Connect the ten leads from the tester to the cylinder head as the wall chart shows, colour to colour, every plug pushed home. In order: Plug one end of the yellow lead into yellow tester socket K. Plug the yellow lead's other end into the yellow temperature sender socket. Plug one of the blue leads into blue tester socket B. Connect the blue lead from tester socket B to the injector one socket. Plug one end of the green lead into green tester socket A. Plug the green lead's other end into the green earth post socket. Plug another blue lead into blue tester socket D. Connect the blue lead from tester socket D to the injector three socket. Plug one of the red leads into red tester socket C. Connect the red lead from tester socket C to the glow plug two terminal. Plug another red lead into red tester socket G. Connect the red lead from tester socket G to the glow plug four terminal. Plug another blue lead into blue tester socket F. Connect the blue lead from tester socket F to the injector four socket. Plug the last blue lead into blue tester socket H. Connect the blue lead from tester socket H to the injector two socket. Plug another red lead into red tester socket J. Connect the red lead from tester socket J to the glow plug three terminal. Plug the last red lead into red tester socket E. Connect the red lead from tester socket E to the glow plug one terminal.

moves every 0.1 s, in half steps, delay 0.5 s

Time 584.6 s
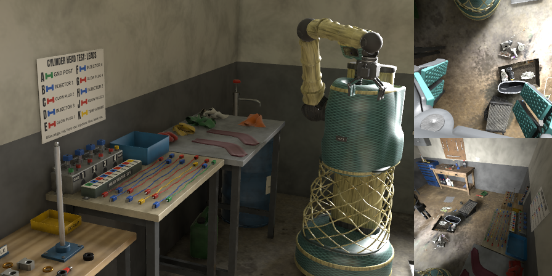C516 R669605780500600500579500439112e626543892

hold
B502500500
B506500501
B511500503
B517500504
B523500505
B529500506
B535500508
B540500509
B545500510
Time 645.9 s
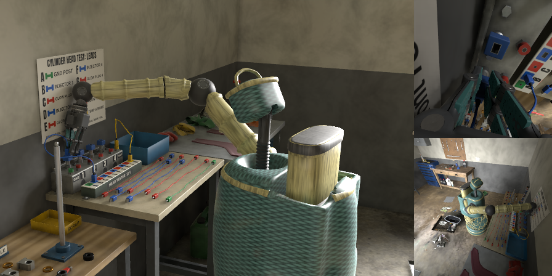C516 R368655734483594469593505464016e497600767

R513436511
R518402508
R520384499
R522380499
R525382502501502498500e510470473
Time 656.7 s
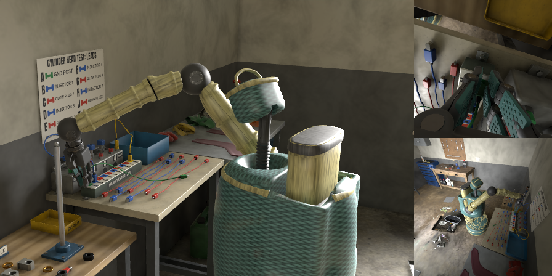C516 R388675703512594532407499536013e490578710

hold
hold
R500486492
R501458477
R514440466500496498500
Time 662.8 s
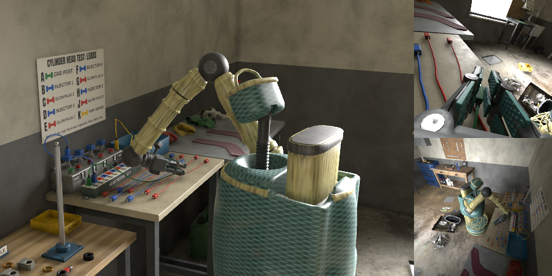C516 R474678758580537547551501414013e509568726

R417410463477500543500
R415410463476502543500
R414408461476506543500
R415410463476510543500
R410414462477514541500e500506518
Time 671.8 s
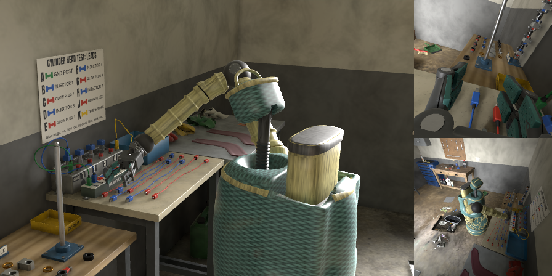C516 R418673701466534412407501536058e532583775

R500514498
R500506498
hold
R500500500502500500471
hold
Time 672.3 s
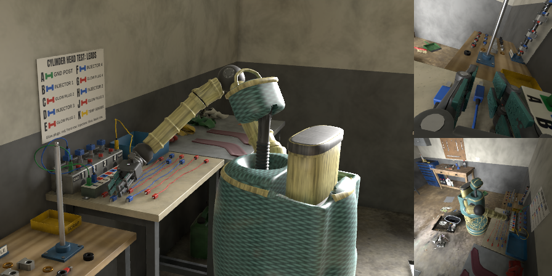C516 R417683699466534412407500536029e527588778

hold
hold
R500500500
hold
hold
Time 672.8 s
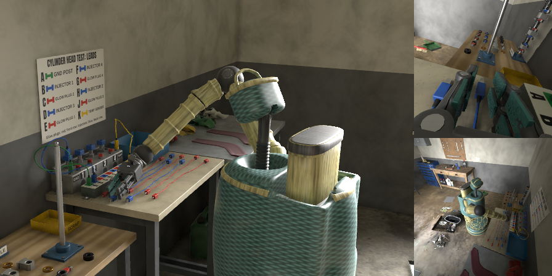C516 R417685699466535413407500536025e526589778

R506472499502500500500
R514444497508500498500
R517430494527500491500e547416425
R515432492541498484500e547398390
R514432497549498480500e544398368
R515430501551500479500e541406356
R508432508552500479500e530416336
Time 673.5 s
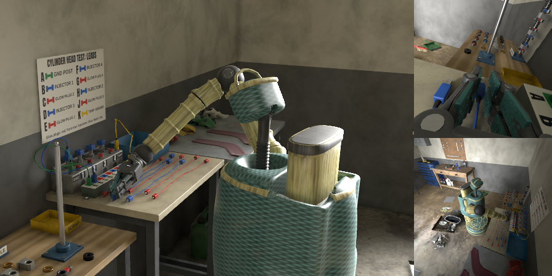C516 R418683699466535413407500536015e527587777

R500442518552500479500e508432323
R482472535552500479500
R465504552551500479500
R455524558551500479500
R452528557551500479500e416516393
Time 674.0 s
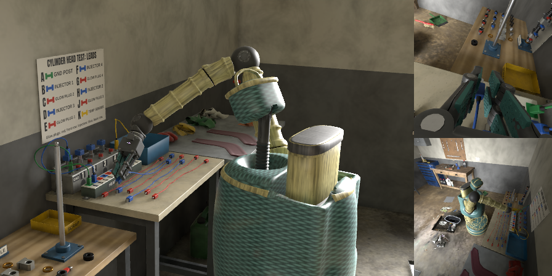C516 R422662699474570434407499536015e541559741

R453526551551500481500e420526427
R449526552553500481500e419532448
R446526550549500482500e419538462
R446528548543500483500e421540478
R451530543528500489500e435538514
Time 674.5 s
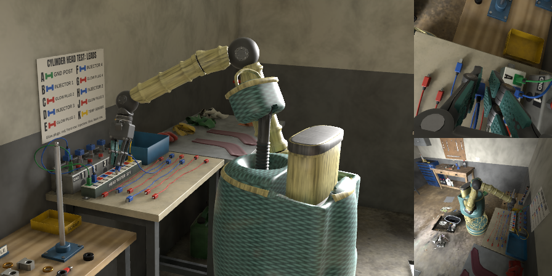C516 R416658709488594469407500536015e531554709

R461528532512500497500e459528543
R478516520e480514536
hold
hold
hold
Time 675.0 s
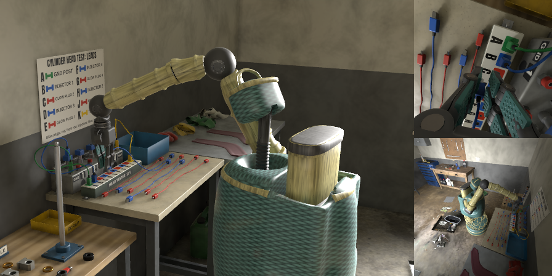C516 R401665723506599515407500536015e507565698

hold
R500500502
R500500502
R501500504
R500500502
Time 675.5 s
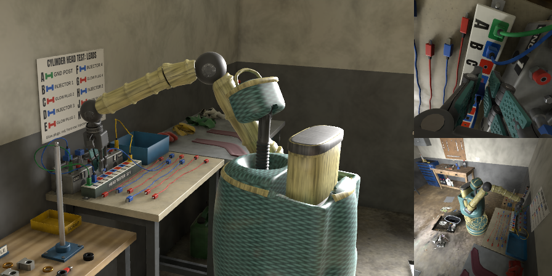C516 R397668727506598517407500536015e504567703

hold
hold
R502506501500502500500e498502511
R503512505e499504521
R504516509e498504527
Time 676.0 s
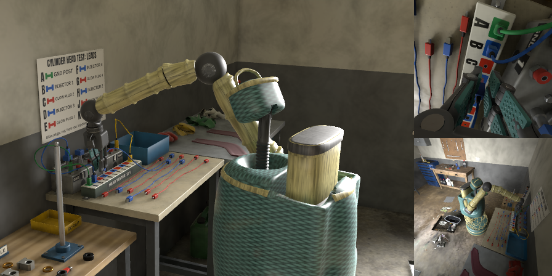C516 R397668727506598517407500536015e504567703

R503514505501500498500e496504524
R499514496515500494500e484510494
R495514487526500489500e471516466
R495522489520500491500e473516474
R499526494509502496500e481512498
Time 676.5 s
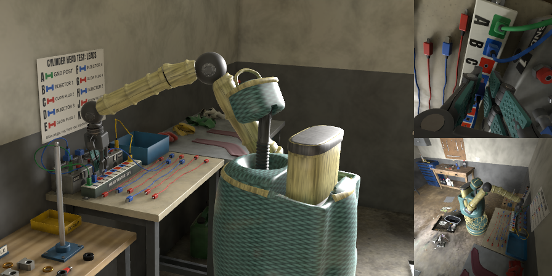C516 R398670728506598517407500537015e504567705

R501526498e490510517
R500524498500500498500e494508524
R500520500496500499500e496506528
R500514502492500502500
R502510500494500501500e504502524
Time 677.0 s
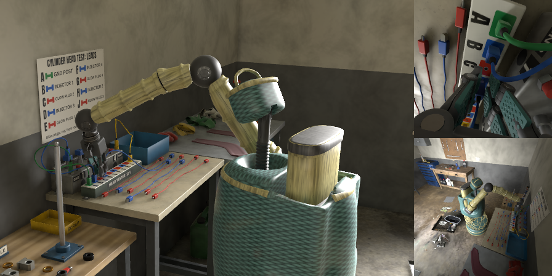C516 R397674727512594532407499537015e500570703

R500504498498500499500e500502518
R500504498500500498500e499502515
hold
hold
R500504500498500500510
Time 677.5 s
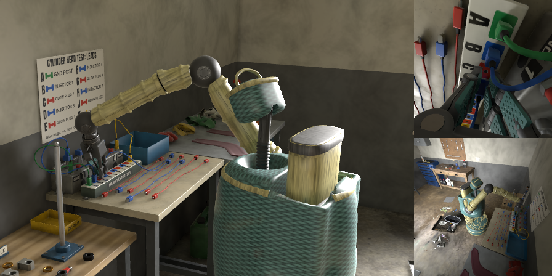C516 R397675727512594532407499537015e499571707

hold
hold
hold
R501494498
R502470483
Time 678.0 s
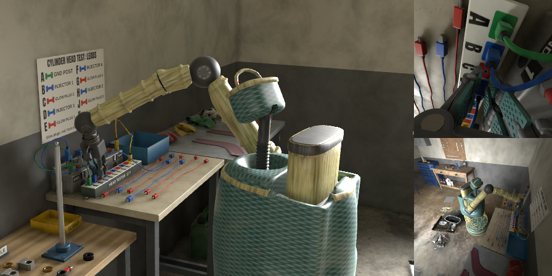C516 R397675727512594533407499537015e499571709

R505444470500498498500
R529438458496490493500
R554450458491480488500e550470512
R565462463487468481500e548476536
R564470466486460475500e538484544
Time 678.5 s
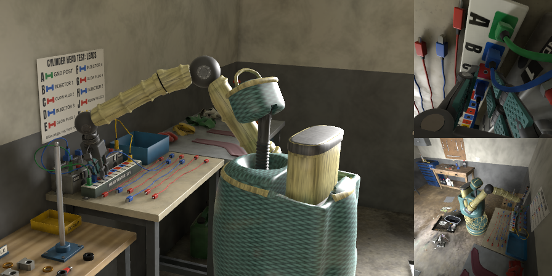C516 R397675727512594532407500537025e499571709

R560474469485456471500
R563474472485454471500
R567478490485454471500
R566482509487454470500e527500559
R554492534489454470500e517510568
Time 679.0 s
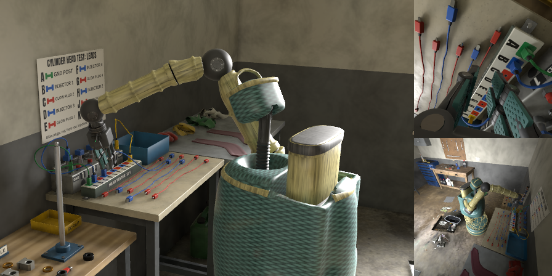C516 R410661715518594528402515514025e511564712

R542500556488454468500e506516568
R533506566490456467500e500520566
R527506570492454469500e496522561
R526506572492454469500e497522556
R525508570494454468500e498522552
